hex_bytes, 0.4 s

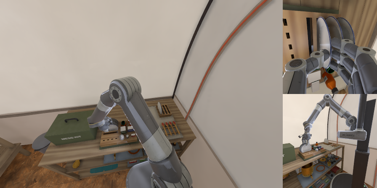R -312 786 486, -3 90 44, -17 -43 88, 2, tips 0 -13 175, 30 10 178, 0 13 179, -30 10 178. Base. Camera 959, 0 64 77, 100 0 0

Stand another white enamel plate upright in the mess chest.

800800800800800800F0E8007D980180083A80380082180280083C802800800800
